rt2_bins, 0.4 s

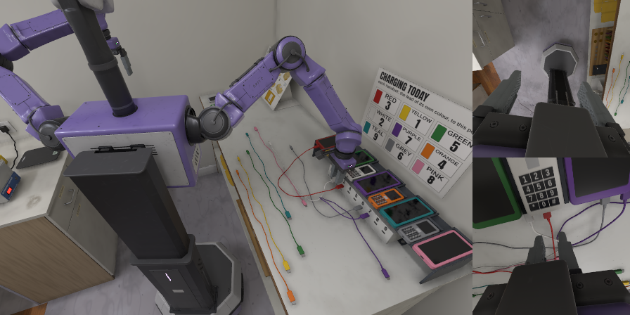R 115 -679 114, 0 -1 -100, -97 -26 0, 24. L 388 173 488, 0 0 -100, 0 -100 0, 94. Base. Camera -519 -354 828, 73 7 -67, 2 -100 -9

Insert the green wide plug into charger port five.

0 86 161 141 128 129 70 158 128 128 128 128 128 128 0 128 128 128
